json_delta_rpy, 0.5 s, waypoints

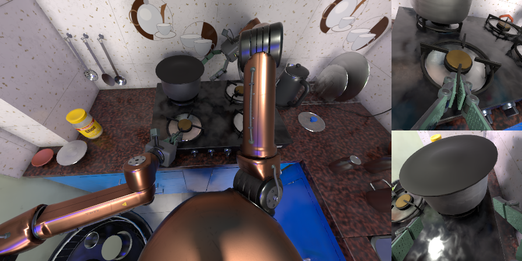R 583 -585 224, 43 66 -61, 84 -55 0, 138. L 459 -249 125, 29 -78 -55, -94 -35 0, 4. Camera 183 -53 666, 37 -41 -83, -75 -66 0

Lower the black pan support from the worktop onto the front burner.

{"right": {"position": {"x": -0.4, "y": 0.1, "z": 0.4}}, "left": {"position": {"x": -0.4, "y": 0.1, "z": -3.0}, "grip": 0.14}}
